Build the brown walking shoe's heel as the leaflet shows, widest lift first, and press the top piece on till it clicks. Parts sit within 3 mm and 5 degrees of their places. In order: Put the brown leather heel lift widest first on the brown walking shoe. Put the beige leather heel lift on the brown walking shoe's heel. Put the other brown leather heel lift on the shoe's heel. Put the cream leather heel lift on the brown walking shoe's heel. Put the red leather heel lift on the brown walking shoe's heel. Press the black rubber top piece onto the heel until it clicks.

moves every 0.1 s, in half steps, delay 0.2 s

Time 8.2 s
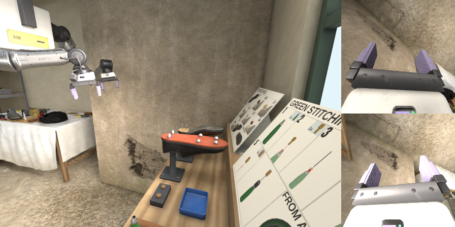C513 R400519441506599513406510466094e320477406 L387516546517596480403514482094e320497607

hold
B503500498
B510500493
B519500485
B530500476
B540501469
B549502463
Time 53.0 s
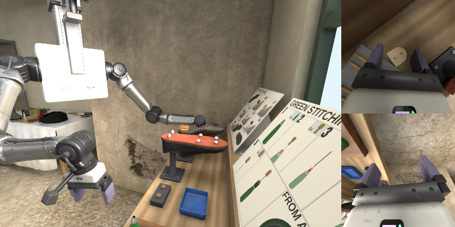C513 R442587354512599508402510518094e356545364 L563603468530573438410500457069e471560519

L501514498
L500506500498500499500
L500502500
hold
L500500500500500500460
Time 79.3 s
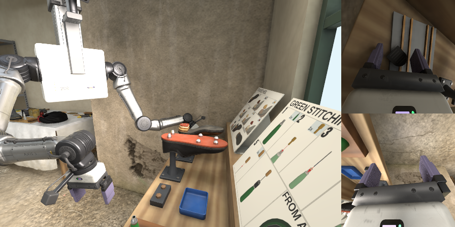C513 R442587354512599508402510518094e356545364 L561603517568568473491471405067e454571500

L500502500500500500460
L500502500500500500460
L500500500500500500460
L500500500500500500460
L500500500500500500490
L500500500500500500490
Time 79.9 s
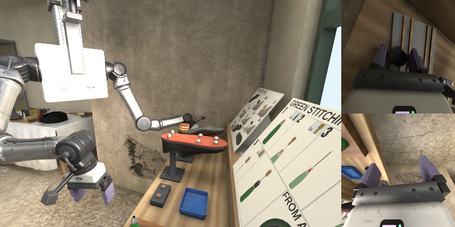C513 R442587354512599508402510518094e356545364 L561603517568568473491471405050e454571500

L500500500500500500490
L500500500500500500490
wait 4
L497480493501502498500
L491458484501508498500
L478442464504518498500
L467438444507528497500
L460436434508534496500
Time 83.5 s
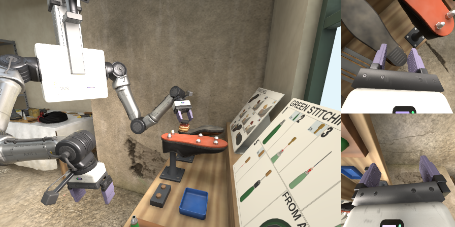C513 R442587354512599508402510518094e356545364 L521553454523572435406500467052e450573496

L500502500499498502500
L500506500
L500508500
L500508500500498500500
L502508501
L500508500
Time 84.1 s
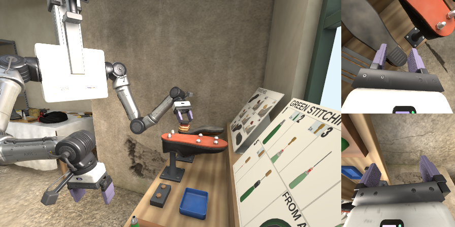C513 R442587354512599508402510518094e356545364 L521554454524572435406500465052e449573496

L500506500
hold
hold
L500508500
L500512500
L500514500
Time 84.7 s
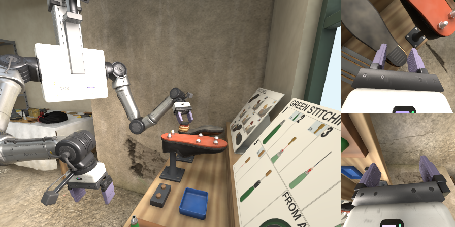C513 R442587354512599508402510518094e356545364 L521555454524572435406499465052e448573496

L500516500
L500518500
L500518500
hold
hold
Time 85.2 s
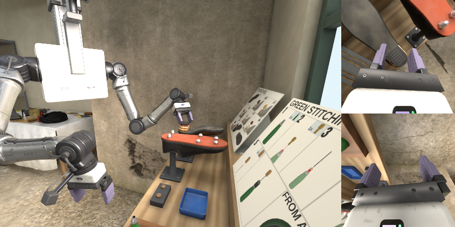C513 R442587354512599508402510518094e356545364 L521555454524571434406499465052e447573496

L500510500
L500504500
hold
L500502500
hold
hold
L500500500
L500498500
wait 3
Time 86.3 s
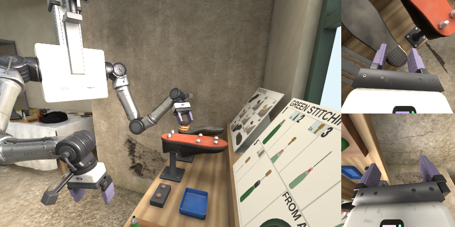C513 R442587354512599508402510518094e356545363 L521555454524572435406499465052e448573496

hold
hold
hold
L500500500500500500517
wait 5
L500498500
L499484502
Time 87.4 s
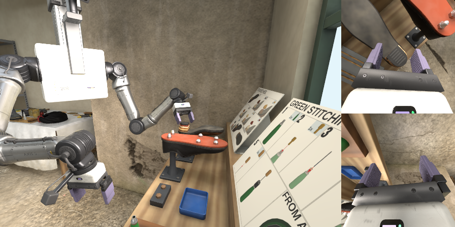C513 R442587354512599508402510518094e356545364 L521555454524572435406499465069e448573496

L497466508
L492452523e525492517
L487446537e533492548
L486450543e533490563
L486458539e529490560
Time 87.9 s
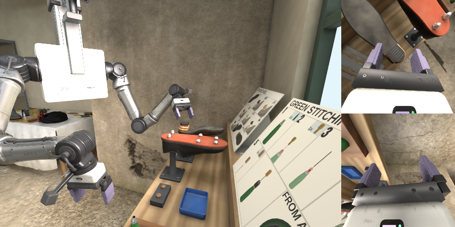C513 R442587354512599508402510518094e356545364 L520547458524572435406500465069e452572499

L489470527e519492547
L494480516e514494533
L497490508
hold
hold
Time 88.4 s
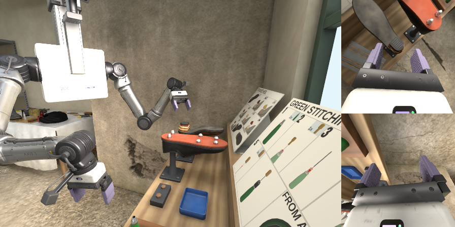C513 R442587354512599508402510518094e356545364 L518539465524572435406499465069e458570510

hold
hold
hold
hold
hold
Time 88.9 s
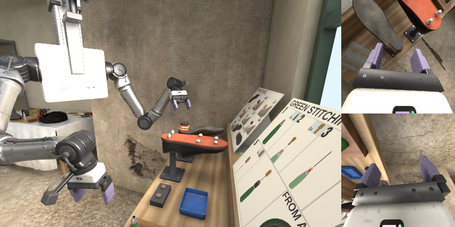C513 R442587354512599508402510518094e356545364 L517539465524572435406499465069e457570510

hold
hold
hold
hold
hold
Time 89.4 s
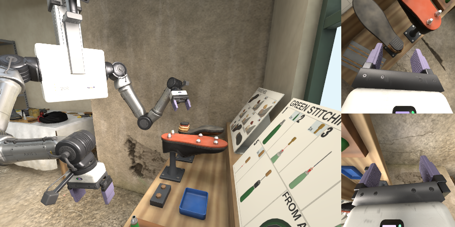C513 R442587354512599508402510518094e356545364 L517539465524572435406499465069e457570510

done
